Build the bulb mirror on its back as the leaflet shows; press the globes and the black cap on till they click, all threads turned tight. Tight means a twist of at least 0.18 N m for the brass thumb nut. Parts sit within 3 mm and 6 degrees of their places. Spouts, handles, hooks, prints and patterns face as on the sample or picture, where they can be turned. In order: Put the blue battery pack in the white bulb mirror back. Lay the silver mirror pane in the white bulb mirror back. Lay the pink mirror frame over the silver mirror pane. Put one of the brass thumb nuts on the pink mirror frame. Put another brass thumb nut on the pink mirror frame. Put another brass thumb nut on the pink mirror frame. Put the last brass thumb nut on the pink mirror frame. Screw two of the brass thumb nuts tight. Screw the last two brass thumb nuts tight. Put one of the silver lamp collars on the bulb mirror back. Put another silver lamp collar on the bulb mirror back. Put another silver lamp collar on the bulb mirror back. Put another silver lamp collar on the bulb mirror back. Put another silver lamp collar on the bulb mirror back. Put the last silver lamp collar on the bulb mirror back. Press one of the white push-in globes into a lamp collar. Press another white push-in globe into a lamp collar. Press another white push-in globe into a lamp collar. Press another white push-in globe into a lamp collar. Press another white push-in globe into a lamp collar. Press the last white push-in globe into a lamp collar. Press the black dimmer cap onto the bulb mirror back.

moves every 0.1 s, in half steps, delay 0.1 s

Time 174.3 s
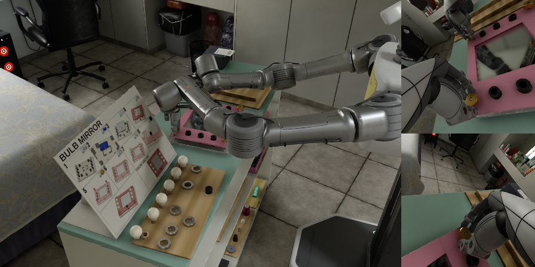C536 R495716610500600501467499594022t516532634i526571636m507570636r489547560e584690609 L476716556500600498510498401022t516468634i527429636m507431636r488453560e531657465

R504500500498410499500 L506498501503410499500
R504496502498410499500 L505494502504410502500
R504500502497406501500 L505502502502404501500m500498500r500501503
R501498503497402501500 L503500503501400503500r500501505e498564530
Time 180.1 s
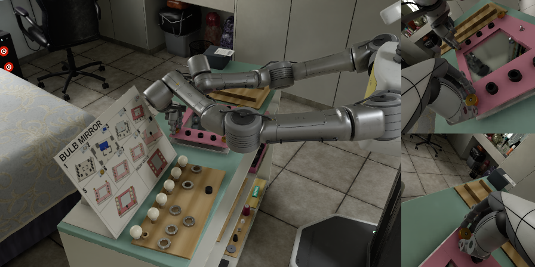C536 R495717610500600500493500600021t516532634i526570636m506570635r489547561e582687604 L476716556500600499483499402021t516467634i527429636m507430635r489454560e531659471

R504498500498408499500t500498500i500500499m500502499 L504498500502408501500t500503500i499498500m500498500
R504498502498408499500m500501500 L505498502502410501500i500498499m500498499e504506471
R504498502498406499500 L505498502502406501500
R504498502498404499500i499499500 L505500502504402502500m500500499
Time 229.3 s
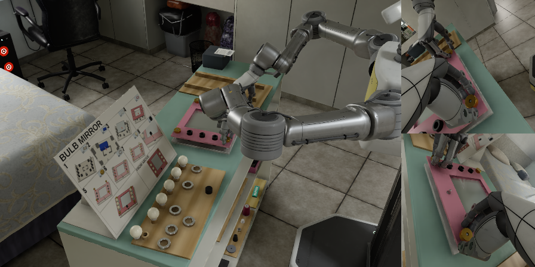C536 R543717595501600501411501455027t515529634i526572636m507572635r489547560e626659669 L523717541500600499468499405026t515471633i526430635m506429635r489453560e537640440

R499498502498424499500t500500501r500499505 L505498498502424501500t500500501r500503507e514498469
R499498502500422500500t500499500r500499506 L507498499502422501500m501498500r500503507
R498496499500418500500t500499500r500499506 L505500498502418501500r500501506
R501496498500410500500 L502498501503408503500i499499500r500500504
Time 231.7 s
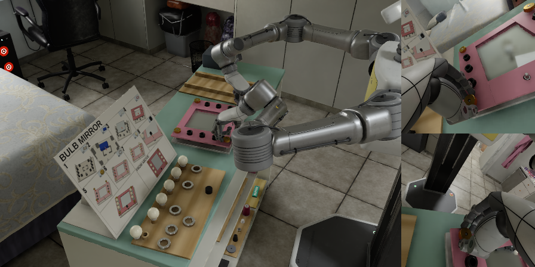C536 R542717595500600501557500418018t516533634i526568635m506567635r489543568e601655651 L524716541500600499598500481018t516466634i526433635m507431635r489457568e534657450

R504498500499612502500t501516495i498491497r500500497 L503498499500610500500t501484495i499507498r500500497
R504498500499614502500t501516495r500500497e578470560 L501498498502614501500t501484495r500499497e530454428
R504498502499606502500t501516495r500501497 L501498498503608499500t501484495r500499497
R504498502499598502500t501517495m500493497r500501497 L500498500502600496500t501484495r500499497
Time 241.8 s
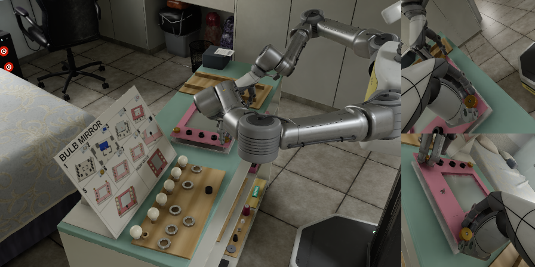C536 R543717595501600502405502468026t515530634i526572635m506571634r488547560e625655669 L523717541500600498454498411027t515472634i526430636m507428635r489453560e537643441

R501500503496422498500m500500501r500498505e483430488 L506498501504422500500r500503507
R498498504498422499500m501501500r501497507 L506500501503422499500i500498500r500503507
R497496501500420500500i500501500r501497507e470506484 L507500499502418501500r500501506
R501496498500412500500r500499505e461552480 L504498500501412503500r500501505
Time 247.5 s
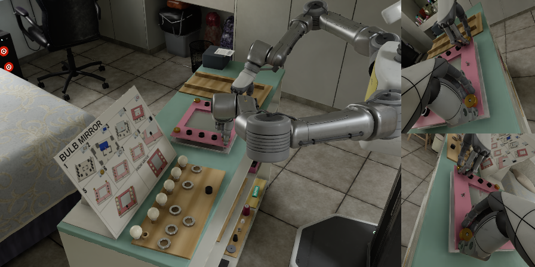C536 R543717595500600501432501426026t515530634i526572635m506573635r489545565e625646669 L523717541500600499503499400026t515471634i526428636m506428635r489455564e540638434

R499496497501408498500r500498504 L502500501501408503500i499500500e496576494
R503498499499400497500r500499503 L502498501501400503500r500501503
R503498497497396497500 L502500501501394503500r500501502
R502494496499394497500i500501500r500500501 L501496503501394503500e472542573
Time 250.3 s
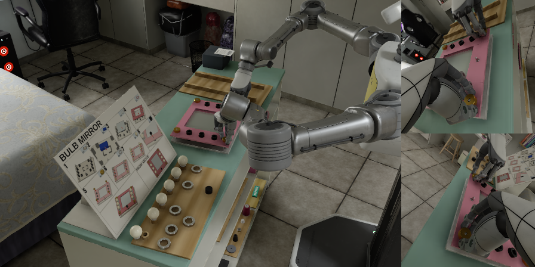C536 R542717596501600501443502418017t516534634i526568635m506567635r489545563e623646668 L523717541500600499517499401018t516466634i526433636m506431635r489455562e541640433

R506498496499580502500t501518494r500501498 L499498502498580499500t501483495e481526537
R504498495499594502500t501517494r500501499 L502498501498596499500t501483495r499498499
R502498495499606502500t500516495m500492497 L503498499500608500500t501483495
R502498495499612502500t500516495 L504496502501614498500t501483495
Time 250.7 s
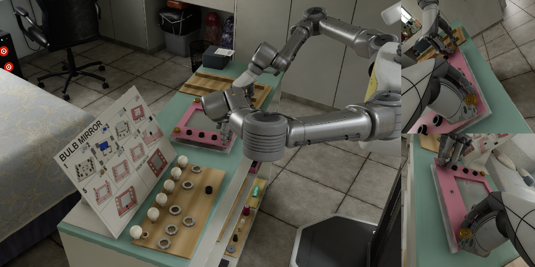C536 R543717596501600501411501455017t516535634i526569635m506568635r489546560e626656669 L523717541499600499468499405018t516466634i526433636m506432635r489454560e537641440

R502496495501616503500t500517495m500493497e425544448 L504496502498616499500t501483495e469540607
R501496494501616503500t500517495 L504498502496616498500t501483495
R502496495502598501500t500517495 L504496502498600499500t501483494m500505498
R502496495502556501500t500517494 L504496500498558499500t501482494
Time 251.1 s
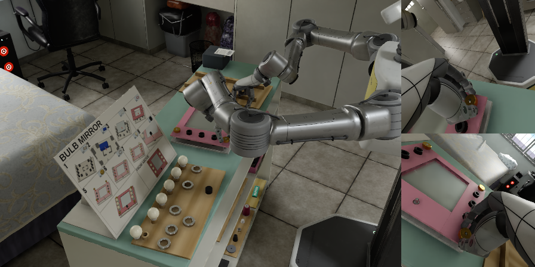C536 R543717595500600499410500543018t516534634i526568635m506567635r489546560e614666661 L523717541500600501406500467018t516467634i526433636m506433635r488453560e532650458

Rt500517494 Lt501482494e498500530
Rt500517494 Lt500482494
Rt500517495 Lt500482495
Rt500510497i499494498m500496498 Lt500489497i499505498m500503499
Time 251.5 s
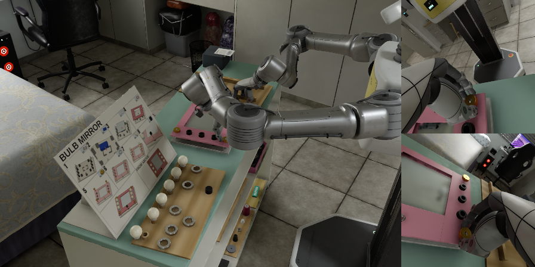C536 R543717595500600500423500564017t516534634i526568635m506567635r489546560e608669656 L523717541501600501400501492018t516467634i526433636m506433634r488453560e531650465

R502496496500496500500t500502500i500499500m500499500 L504496500497496501500t500498500i500501500m500501500
R502496496500480500500t500499500i500501500m500501500e510488511 L504498500497480501500t500501500i500499500m500499500
R501496498500444500500 L503498499499444502500
R501496498500412500500t500499500i500501500m500501500 L502498496499412502500t500500499i500499500m500498500e512492424
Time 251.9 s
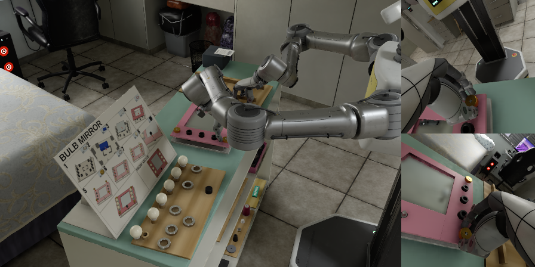C536 R543717595500600500417500556021t516533634i526570636m506569635r489546560e609668657 L523717542500600500402500482021t515470635i526432636m506433635r488453560e531650464

R503498499500398500500 L502498495500398500500i500499500m500498500
R504498500500394500500t500497500i500503500m500503500e569464546 L502498495500396500500t500502500i500496500m500496500e523476416
R504498502498396499500i500502500m500503499 L502500496502396501500t500502500i500497500m500498500
R501496503497400501500 L501498498502398501500e527454435
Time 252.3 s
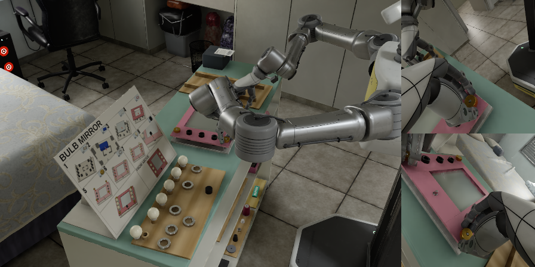C536 R543717595501600502401501486025t515531634i526571636m506572636r489546560e622661667 L523717541500600499438499421025t515471634i526430636m506429635r488453560e535646447

R499496502497410501500 L503498497502408501500i500498500r500502504
R499498502497418501500m501500500r500498504e493426497 L503498497502420501500m500499501r501503507
R499498502498422499500r500499506 L505500498502422501500i499499500r501503507e514514465
R498496504500422500500r500499507 L507498499502420501500r500501506
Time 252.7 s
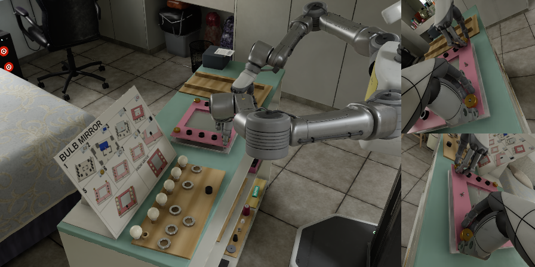C536 R543717595500600501429501430027t515529634i526572636m506573635r489545562e626649669 L523717541500600499497499400028t515472634i526427636m506428635r489456565e539637436

R500498500500418500500r500499506e460510477 L504500500502416501500r500500504
R500496500498408499500r500499505 L502498501503408503500r500500503
R503498499499398497500 L503500503501400503500
R502496496499394497500 L501496503501396503500r500500501
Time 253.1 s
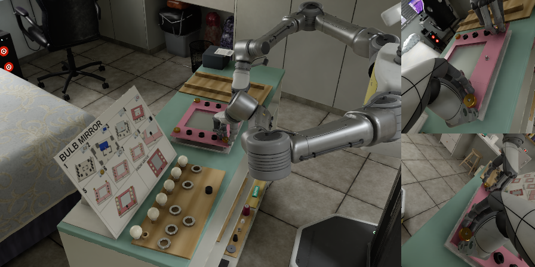C536 R542717596499600501482501402027t515529634i526572636m507573635r489544570e619647665 L524717541501600499556499417028t515472634i525427636m506428636r489456570e541648432

R502498496501396498500r500500501e419530437 L502498501501394503500t500499500
R502498496502396496500 L502498501498394504500
R503498497502404496500 L504496502498404504500
R503500499502440496500 L504500502498442504500
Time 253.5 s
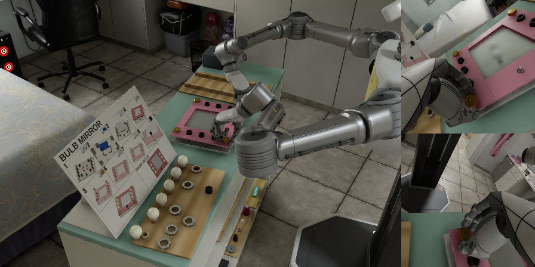C536 R542717595499600500554500416027t515529634i526572636m507573635r489544571e604653654 L524717541501600501597499478028t515471634i525427636m506428636r489456571e536657444

R503496499 L502496501
L503496499497496501500
hold
hold
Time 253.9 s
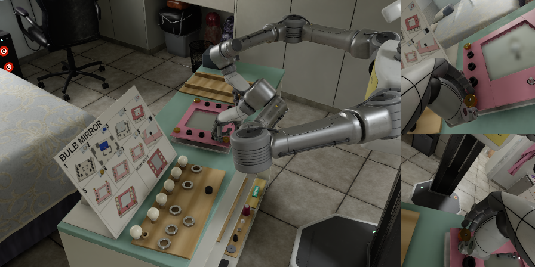C536 R542717595500600500568500426027t515529634i526572636m507573635r489544571e599655649 L524717541500600500600500495027t515471634i525427636m506428636r489456571e534660452

Rt500502500i499497500m500499501 Lt500499500i500503500m501503500
Rt501505500i499495500m500496501 Lt501496501i500506500m501506500
Rt501505500i500494500m500495500 L501498498500502500500i500506500
R503498499499502502500t500500499i500494500m500494500 Lt501495500i500507499m500501499
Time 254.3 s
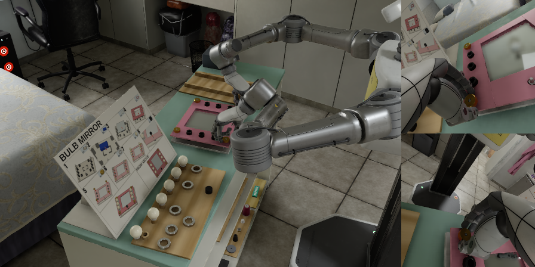C536 R542717595500600500568500426024t515530634i525570636m507572636r489544571e599655649 L523717541500600500600500495024t515470634i525430636m507430636r489456571e534660452

R503498499499504502500t500499500i500499500m500494500 L503498499500504500500i500501499
R502500501500506500500m500495500 L504498500500506500500t501492498i499505499m499505498
R502500501500512500500t501505499i499496499m500499499 L504498500500512500500t501487496i499508497m499509497r500500497
R502498501500524500500t501512497i499492498m500496497r500500498 L503498499500522500500t501488496i499510497
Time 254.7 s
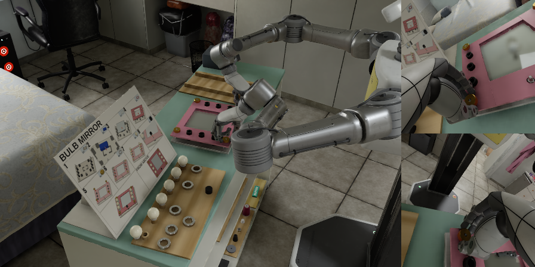C536 R542717595500600500565500424022t515529635i526568636m507566636r489544571e599655649 L523717541500600500600500491020t516466635i526431636m507431636r489456571e534660451

R504498502500558500500t502517495i499489497m499493496r500500497 L503498499500556500500t501487496i499510497m500509497r500500497
R504498502500592500500t501516496r500500497e564490557 L503498499500592500500t501484495i498510497m500509497r500500497e525472415
R504498502499612502500t501517495m500492497r500500497 L503498497502614501500t501482495m500509497r500500497
R505498502499614502500t501516495m500493497r500500497 L503498497502616501500t501482495r500500497
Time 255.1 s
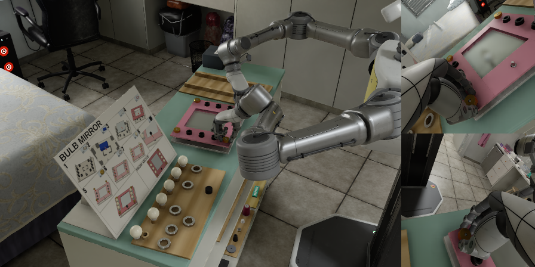C536 R542717595501600501532501405018t516532634i527566636m506566635r489544568e607654657 L523717541500600499589499455018t516467634i526433635m507432635r489456567e537657441

R505498502499606502500t501516495r500500497 L503498497501608498500t501483495r500499497
R505498502499598502500t501516495i497490496r500500497e557462534 L503498499501598498500t501483494r500499497e506420492
R506498501498590504500t501516495i497489496r500501497 L503498499503590499500t501483495i498510497m500510496r500499497
R507498499498582504500t501516495r500501497e535512520 L501498498503582499500t501483494e495450515
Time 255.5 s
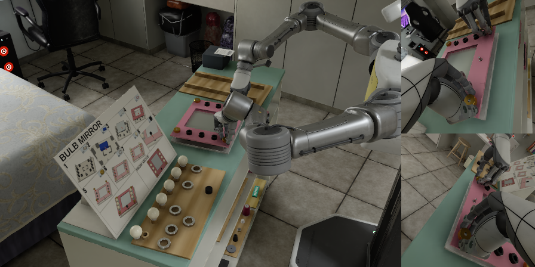C536 R542717595501600502450502413017t516533634i526567636m506566635r489544564e621648667 L523717541500600499525499403018t516466634i526433635m506432636r489455563e540645432

R508498497497576501500t501516496r500501497 L500498500501574498500t501483495r500499498e487470538
R506498496499582502500t501515495r500501498 L500498500498580499500t501483495e480514544
R506498496499594502500t501515495 L500498500498594499500t501483495r500499499
R504496495499606502500t500515495r500502499 L502498501501606498500t501483495m500509497
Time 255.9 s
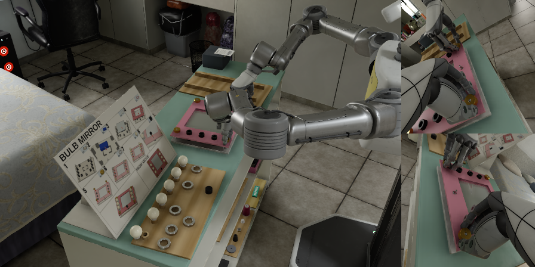C536 R542717596501600501411501455017t516533634i526567636m506566635r489545561e626653670 L523717541499600499468499405018t516466634i526433635m507432635r489454561e539638438

R504496495499612502500t500515496 L502498501501614498500t501483494
R504498495501616503500t500515496 L504498502498616499500t501482494r500499500e469540607
R502496495502616501500t500515495 L504498502498616499500t501482494
R502496495502598501500t500515495 L504496502498598499500t501482495
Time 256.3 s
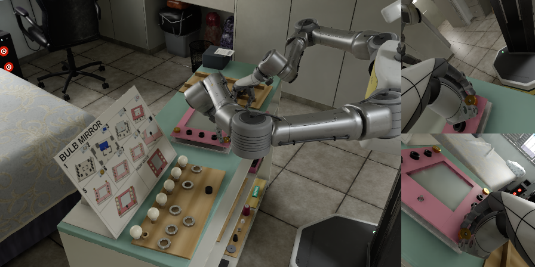C536 R542717595500600499406500533018t516533634i526567636m506566635r489547560e618665664 L523717541500600501409500458018t516467634i526434635m507433635r489453560e533648453

R502496495502556501500t500516495 L504496502497558501500t501482494e491506564
R502496495503520499500t500516496m500494498 L504496502497520501500t501481494
Rt500516495 Lt501481494m499507497
Rt500515496 Lt501481494
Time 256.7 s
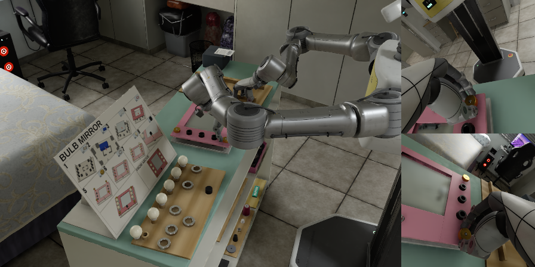C536 R543717595500600500423500564018t516533634i526567636m506566635r489547560e609670655 L523717541500600501400500492018t516468634i526434635m507433635r489453560e531650465

R503496497502498501500t500509498i499493498m500496499 Lt500489497i499505498m500504498
R503496497500496500500t500502500i500499500m500499500 L504498502499496502500t500498500i500501500m501501500
R502496496500480500500t500499500i500501500m500500499e511488514 L504498502499480502500t500501500i500499500m501500500
R502498496500442500500m500501500 L502498501499442502500m500499500
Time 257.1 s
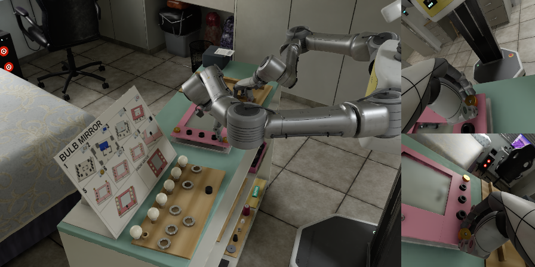C536 R543717595500600500422500562019t515532634i526568636m506567636r489547560e608670655 L523717541500600501401500490020t515469635i526433636m507433636r489453560e531650465

R503498497500410500500t500499499i500500499m500501499 L503498499500412500500t500500499i500499500m500499500e511490428
R504498500500398500500i500501500 L502498496500398500500t500500499i500499500m500498500
R504496500497396501500t499497500i500504500m500503500e570456549 L502498496500396500500t500503500i500496500m500496500
R502498501497396501500m500502500 L502498496502394501500m500496500
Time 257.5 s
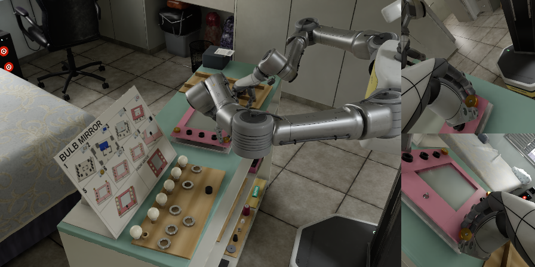C536 R543717595501600501400501505022t515531633i526569636m506569635r489547560e619664664 L523717541499600499425499434023t515471634i526432636m507431636r489453560e533647451

R502496501497400501500t500499501m500502500 L502498496502398501500
R502498501497410501500 L502498496502410501500t500500499m500498500r500502505e522460451
R499496502498418499500t500501500i500501500r500499503 L503498499502420501500t500499500i500499500r500503507
R498498504498422499500r500498505e475434487 L506498501502422501500r500503507e514508469
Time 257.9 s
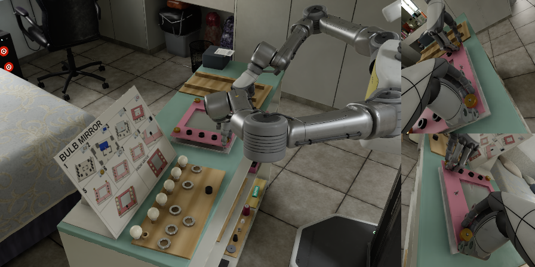C536 R543717595500600501419501441027t515529634i526572636m506572635r489547560e627653670 L523717541500600498483498401029t515472634i526428636m507427636r489454563e538640438

R498498504500420500500i499500500m501501500r500499506 L506498501504420502500r500501506
R500496500500418500500t500499500r500499506e460504477 L504498500504416502500
R502496496499408497500r500499505 L502496501503406503500r500500503
R503498497499400497500r500498504 L504498502501398503500
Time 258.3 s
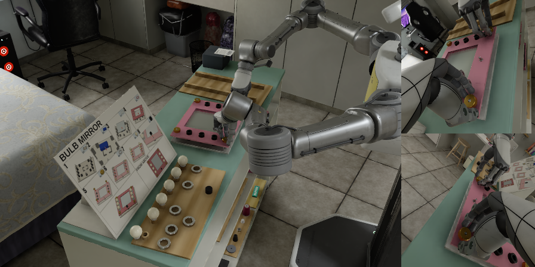C536 R542717596499600501465501406027t515529634i525573636m507573635r489545568e621645667 L523717541501600499541499409029t515472634i526427636m507427636r489456570e541645432

R501496498499394497500 L501498503501396503500
R502498496499394497500r500499502e419530437 L501498503501396503500
R502498496499394497500 L502498501501394503500
R503498497501404498500 L504496502500404504500e472528595
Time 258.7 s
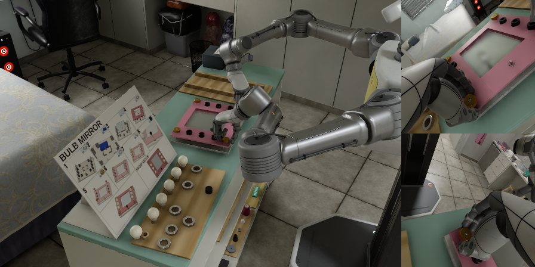C536 R542717595499600500538500407028t515529634i525573636m507573635r489543571e608653658 L523717541501600500592499460029t515472634i526427636m507427636r489456571e537657439

R503498497501440498500 L504496502498440504500
hold
hold
R504498500503500499500
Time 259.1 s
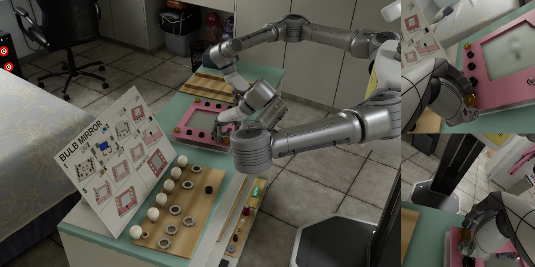C536 R542717595500600499568500426028t515529634i525573636m507573635r489543571e599654649 L524717541500600500600500495029t515472634i526427636m507427636r489456571e534660451

R503500499t500502500i500496500m500498500 L500498500t501497500i500503500m500503500
R501502498t501505500i500494500m500495500 L497500501t501494500i500506500m500506500
R499502497i500493499 L498500504
R500500500500502500500t501504500m500495500 L498500504t501495500i500506500m500506500
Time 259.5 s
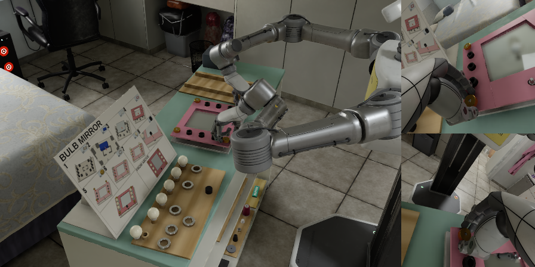C536 R542717595500600500568500426022t515531634i525569636m507570635r489543571e599654649 L523717541500600500600500494022t515469635i526431636m507430636r489456571e534660452

Rt500499500i500499499m500495500 L501498503500502500500t500500499i500506500m500500499
R502500501500502500500m500498500 Li500506499
R500500500500502500500t501513497i499492498m499495498r500500498 L502500501500502500500t501491498i499504499m499505498
R502500501500504500500t503525492i498486496m499490495r500500497 L502500501500504500500t502479495i498508497m499511497r500500497
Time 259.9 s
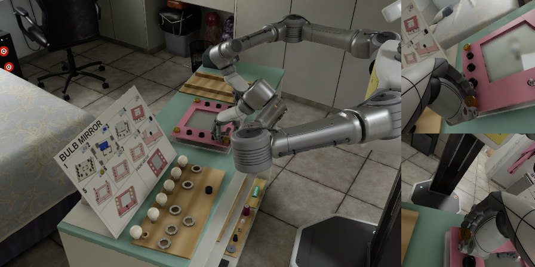C536 R542717595500600500567500426021t515530634i526569635m507567636r489543571e599654649 L523717542500600500600500494021t515470634i527435636m507431635r489456571e534660452

R502498501500506500500t503532488i497482494m499485493r500500497 L503498499500506500500t503474492i497510496m499513496
R502498501500510500500t502526490i497485495m500488494r500500497 L503498499500510500500t503475492r500500497
R502498501499522502500t503528489i497483494m500488494r500500497 L503498499500522500500t502476492r500500497
R504498502499546502500t503529488i497482494m499488494r500500497e530492531 L503498499500546500500t503473490i498512495m500514494r500500497
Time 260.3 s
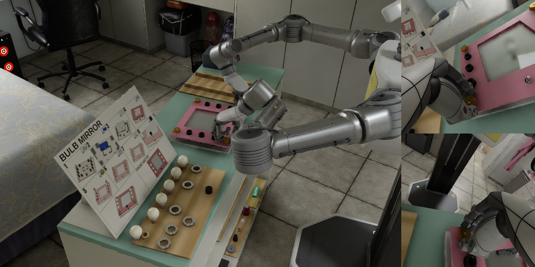C536 R542717595501600500562500422017t516534634i526568636m507565635r489543568e599655649 L523717542500600500599500487017t516467634i525436635m506432636r489456568e534660451

R504498502499568502500t503529489r500500497 L503498499500566500500t503470489i498513495m500515493r500500497e517480438
R504498502500578500500t503529488r500501497 L502498496500578500500t503468487i498514494m500517492r500499497
R504498502500580500500t503529488r500501497 L502498496502580501500t503468487r500499497
R504498502499580502500t502529488m500490495r500501497 L502498496503580499500t503467487i497513495r500499497
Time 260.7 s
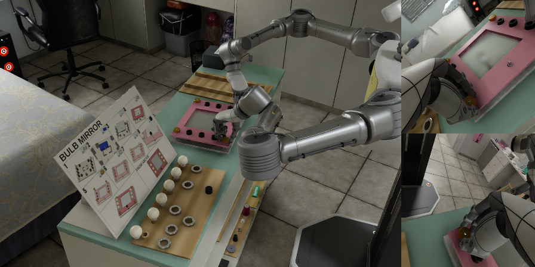C536 R542717595501600501520501402016t516534634i527568636m506564634r489544564e607652657 L523717542500600499582499443016t516467634i526437635m508433635r489456564e537656440

R504498500499580502500t502529488 L501498498503580499500t503468487r500499497e515458461
R504498500499580502500t502529488i496482493r500501498 L499498497502580501500t503468487
R504498502499580502500t502529488 L499498497502580501500t503468487r500499499
R504498502499580502500t502529488r500502499 L499498497501578498500t503468487r500499499
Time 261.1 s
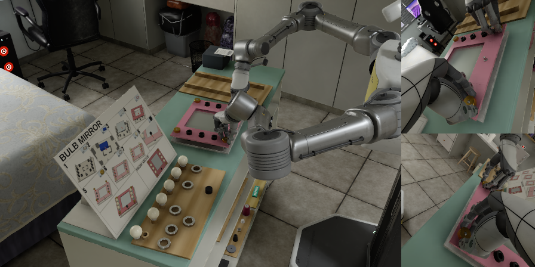C536 R542717596501600501463501407016t516534634i527567636m506564634r489545561e618647665 L524717541499600499538500408016t516467634i526437635m508432635r489455561e540648432

R504498500499578502500t502529488 L497498497501576498500t503468487
R505498498498576504500t502529488 L496498498500574500500t503468488
R503498497498576504500t502528488m501489495 L496498498499576502500t503468487
R503498497499578502500t501528488 L498498499500578500500t503468487
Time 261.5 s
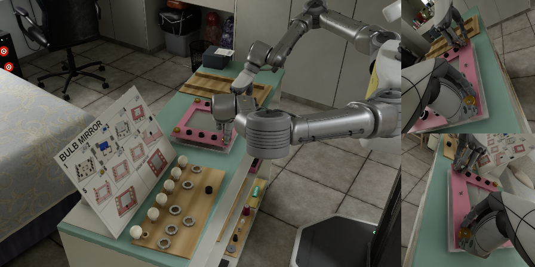C536 R542717596501600500420501440016t516534634i526568635m505565634r489547560e625646669 L523717541499600500485499401016t516467634i526436635m508432636r489454560e539636436

R503498499499578502500t501528488 L500498500501576498500t503468487
R503496499501554503500t501528488 L502498501501552498500t503468487
Rt501529489 Lt503468487
Rt502530489m499489496 L504498502498506499500t503468488
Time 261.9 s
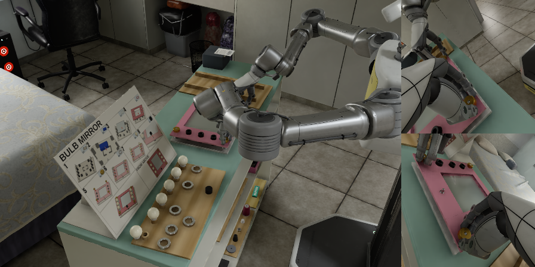C536 R542717595500600500402500479017t516533634i526567635m507566634r489547560e625656669 L523717541500600501445500416016t516467634i526437635m508432635r489454560e536642442

R503496499500502500500t502530489 Lt503468487
Rt502530488 Lt503468487
Rt501524491i497486495m499490496 Lt502474491i498511496m498514494
Rt500509498i499495499m500496499 L502498501500500500500t501490497i499504498m499506498
R502498496500500500500t500499500i500501500m501500500 L501498503500498500500t500501500i500499500m501500500
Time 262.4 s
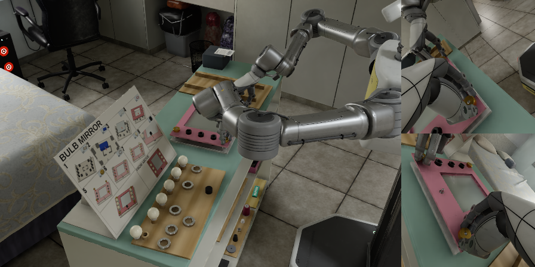C536 R543717595500600500402500479017t516533634i527567635m507566635r489547560e625656669 L523717541500600500444500417016t516467634i526437635m508432635r489454560e536642443

Rm500501500 Lm501499500
R502498496500498500500i500501500 Li500499500
Rt500500499i500501500m500501500 L500498500500498500500t500499500i500499500m500499500
R503498499t500499500i500503500m500503500 Lt500501500i500497500m500497500
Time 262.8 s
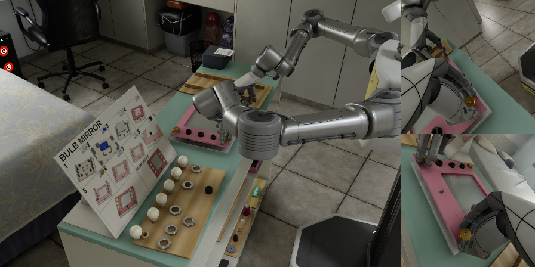C536 R542717595500600500402500478021t515531634i527568635m507568635r489547560e625656669 L523717541500600500445500416021t515470635i526435635m508431636r489454560e536642444

Rt500497500i500504500m500505500 Lt500503499i500493500m500495500r500501503
Rt500497500 Lr500502506
Rt500498500r500499502 Lt500501499m499499499r500502508
Ri499501500r500499505 Lr500502507
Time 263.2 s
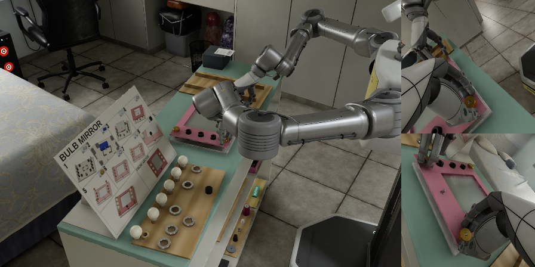C536 R543717595500600500402500478028t515528634i527572636m507572635r489547560e625656669 L522717541500600500446500416028t515472634i526429635m508427636r489455563e536642443

Rt500501500i499500500r500499506 Lt500499500m499501500r500501505
Rr500499506
Rt501503500i499496500m500496500r500498507 Lt500498500i499502500m500502500r500500502
R501500498t501505500i500494500m500495500 L501500498t501496500i499504500m500505500
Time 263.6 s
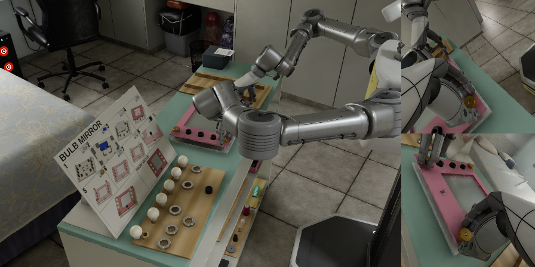C536 R543717595500600500402500478029t515528634i526573636m507573635r489545565e625656669 L523717541500600500446500416029t515472634i526428635m507427635r489457570e536642443

Rm500495500 Lm500505500
R501500498500502500500t500499500i500494500m500495500 L501500498502502501500t501497500i500504500m500505500
Ri500499500m500494500 Lt500502500i500504500m500501500
R501498498500502500500t500505499i499497499m500498499 L500498500500502500500i500504500
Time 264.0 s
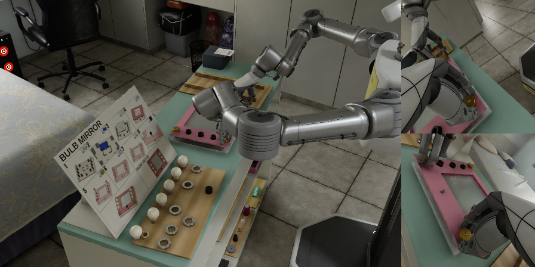C536 R542717595500600500402500478021t515530634i526567636m507568636r489544571e625657668 L522717541500600500445500416022t515470634i525432635m507431636r489457571e536642443

R503498499500502500500t502519495i498493497m499494496r500500498 Li500502500m500500499
R503500499500504500500t503529490i498487495m499489494r500500497 L503498499500504500500t501489498i499504499m500506498r500500499
R502498501500508500500t502523493i499490497m499491496r500500497 L503498499500508500500t502477494i498509497m499512496r500500497
R502498501500514500500t502522493i498490497m500491496r500500497 L501498498500514500500t503473491i498512495m499514494
